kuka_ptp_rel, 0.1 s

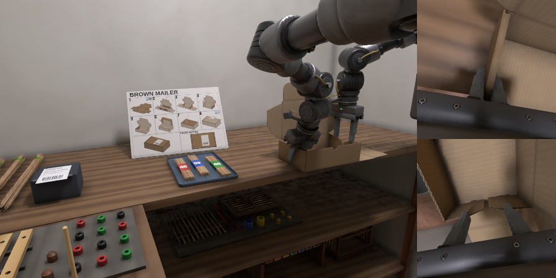R joints 95 26 -119 87 -63 6 -116, 563 -241 82, 1 0 -100, 100 -5 1, 61. L joints 84 -3 -116 81 -59 -28 -10, 581 -5 33, 46 -4 -89, -6 -100 1, 9. Torso joints 764. Base. Camera -121 651 362, 88 -40 -26, -43 -90 -4

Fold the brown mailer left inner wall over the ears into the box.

R: PTP_REL {A1 -0.01, A2 -0.06, A3 -0.01, A4 -0.11, A5 -0.01, A6 0.06, A7 -0.04}
R: GRIP(62.3)
L: PTP_REL {A1 -0.34, A2 -0.05, A3 -0.18, A4 -0.42, A5 0.39, A6 -0.05, A7 -0.36}
L: GRIP(0.4)
